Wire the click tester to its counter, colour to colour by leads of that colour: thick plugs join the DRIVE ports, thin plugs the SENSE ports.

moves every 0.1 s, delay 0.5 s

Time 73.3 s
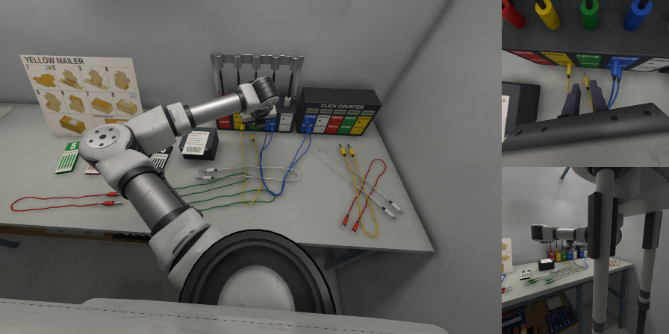C553 R507624395488587548597500523020e439571314 E504554

R500501500
hold
hold
hold
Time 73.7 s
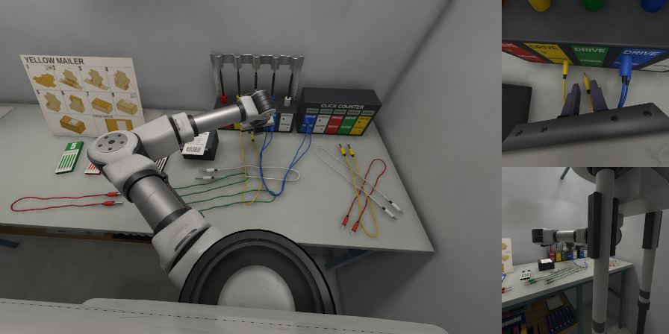C553 R506631396488587549597500523020e439573314 E504554

R499507501
R499516502e500511500
R500521502e502516501
R500521501e501513500
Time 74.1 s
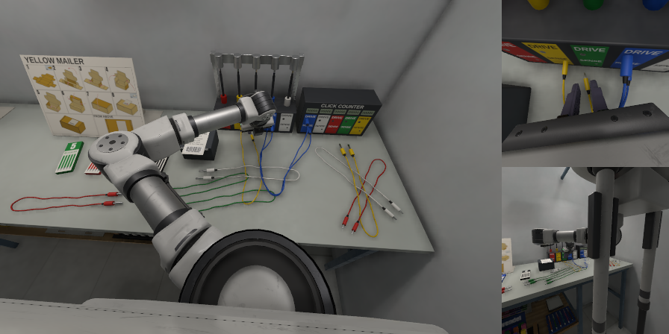C553 R506631396488587549597500523020e439573314 E504554

R500517500
R500513500
R500506500
R500502500
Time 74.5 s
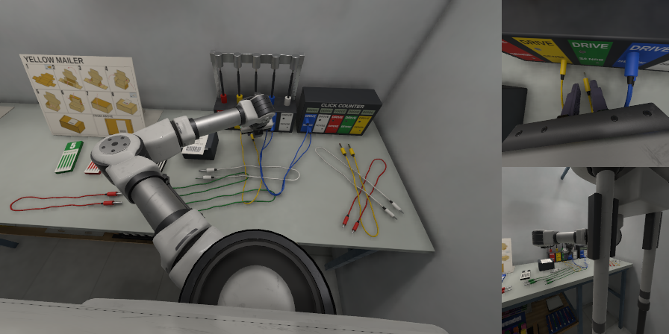C553 R506637396488587549597500523020e440577314 E504554

R500502500500500500480
hold
hold
hold
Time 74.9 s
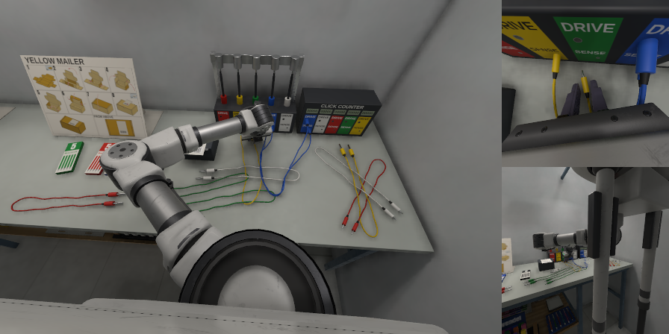C553 R506643396488586549597500523020e440580314 E504554

hold
hold
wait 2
R503496492
R505490483
